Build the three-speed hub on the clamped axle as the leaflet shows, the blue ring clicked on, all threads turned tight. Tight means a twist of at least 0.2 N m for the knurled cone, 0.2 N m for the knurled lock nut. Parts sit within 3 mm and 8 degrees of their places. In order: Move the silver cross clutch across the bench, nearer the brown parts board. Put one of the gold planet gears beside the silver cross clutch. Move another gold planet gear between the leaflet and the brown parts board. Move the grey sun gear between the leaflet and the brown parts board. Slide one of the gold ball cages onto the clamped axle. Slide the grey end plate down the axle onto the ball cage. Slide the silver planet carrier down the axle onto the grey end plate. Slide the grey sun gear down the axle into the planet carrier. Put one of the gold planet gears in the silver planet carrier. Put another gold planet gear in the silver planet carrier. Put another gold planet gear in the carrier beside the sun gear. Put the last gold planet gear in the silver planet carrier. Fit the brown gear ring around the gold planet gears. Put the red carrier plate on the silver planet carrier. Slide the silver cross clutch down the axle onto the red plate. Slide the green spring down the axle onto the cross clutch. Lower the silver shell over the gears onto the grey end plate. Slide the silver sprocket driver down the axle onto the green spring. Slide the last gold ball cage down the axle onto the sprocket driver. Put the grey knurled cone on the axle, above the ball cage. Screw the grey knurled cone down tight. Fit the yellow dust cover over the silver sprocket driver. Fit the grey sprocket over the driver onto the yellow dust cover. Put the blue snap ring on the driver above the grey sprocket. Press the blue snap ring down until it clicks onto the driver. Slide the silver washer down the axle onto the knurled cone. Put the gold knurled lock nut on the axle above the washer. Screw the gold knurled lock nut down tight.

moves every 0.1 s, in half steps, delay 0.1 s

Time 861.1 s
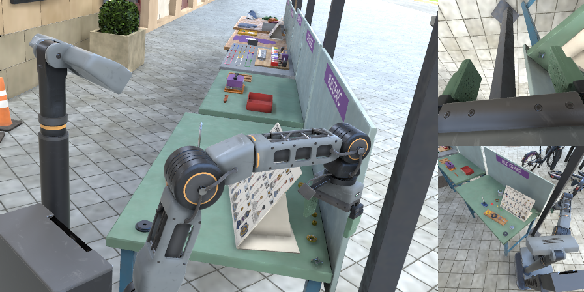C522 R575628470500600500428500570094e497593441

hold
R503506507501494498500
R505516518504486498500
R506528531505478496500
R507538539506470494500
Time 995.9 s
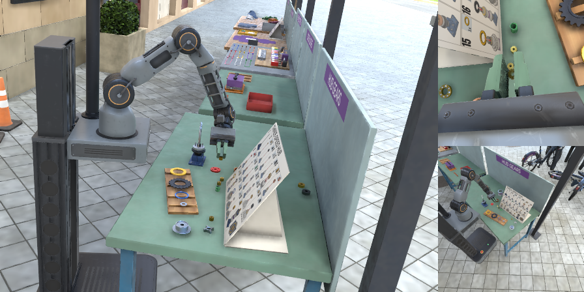C522 R520667649500559419400500501012e476567676

R490486607500508500500
R481488603500508500500
R473488600502508501500
R464488585502506501500
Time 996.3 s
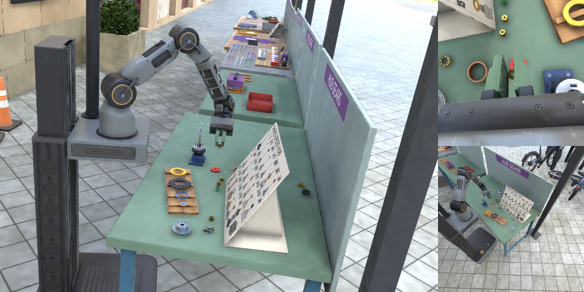C522 R517664671495558419400500506012e472569687

R457490570500506500500
R448492559
R441494554500504500500
R445498542500504500500
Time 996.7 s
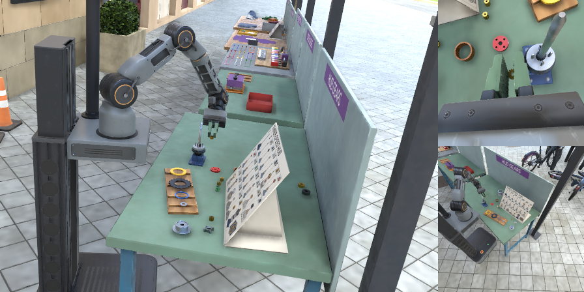C522 R507662686493559419400500509012e466567694

R456502526500504500500
R476510500
R490514483
R498510482
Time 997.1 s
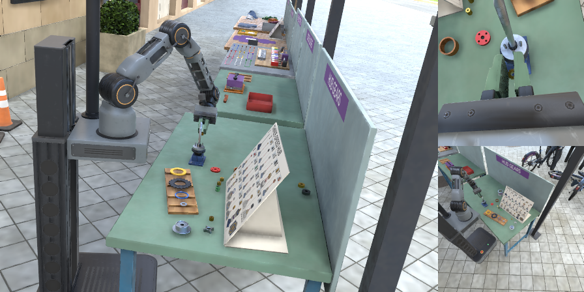C522 R499663689491559419401500511012e464566695

hold
hold
R500500500
R499502497
R498502482
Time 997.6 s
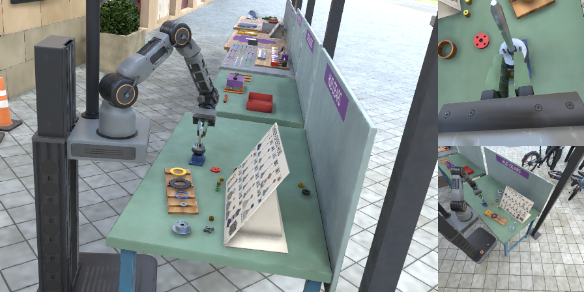C522 R499664687491559420401500511012e465566695

R496502466501500503500
R496502463
R496504473500500500500
R498506484
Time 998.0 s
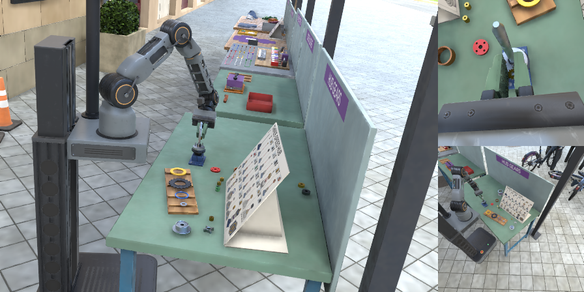C522 R498665681490559420401499511012e465565692

R498508492
R501512496
R500514500
R500518500
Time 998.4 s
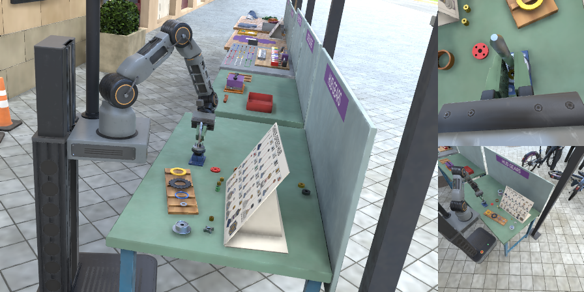C522 R498667680491559420401500511012e466566692

R500520500
R500514500
R500506500
hold
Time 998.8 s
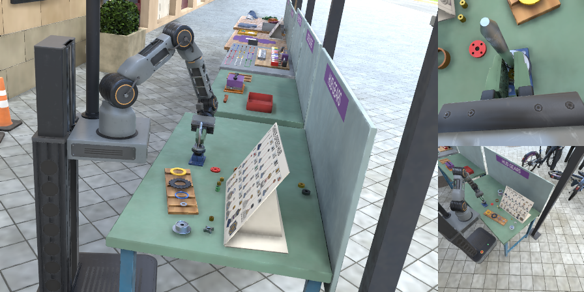C522 R498670680491559420401500511012e468568693

R500500500
R500500500500500500510
R500500500500500500507
hold
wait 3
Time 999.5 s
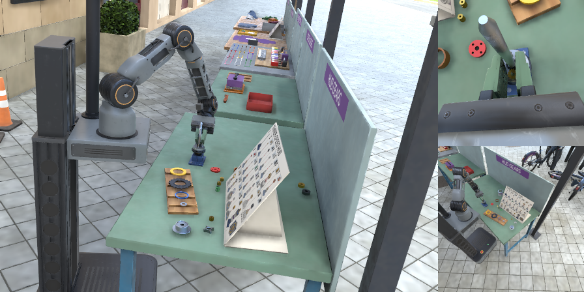C522 R498670680491559420401500511019e468568693

R501498503
R503488514
R504476527500500500509
R504466537
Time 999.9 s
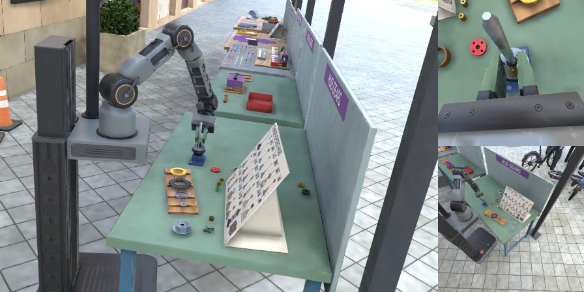C522 R499668683491559420401500511019e466567694

R508462542
R515466535
R523472520
R530482501
